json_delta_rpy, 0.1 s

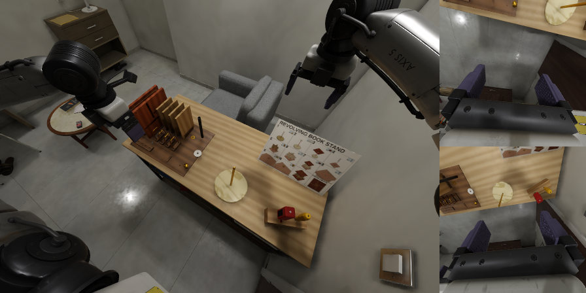R 625 5 639, 0 0 -100, 0 -100 0, 94. L 311 410 572, 0 0 -100, 0 -100 0, 94. Base. Head 31 58. Camera 217 36 913, 45 27 -85, 52 -85 0

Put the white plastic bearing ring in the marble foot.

{"base": {"forward": 17.2, "left": 0.1, "turn_left": 0.0}}
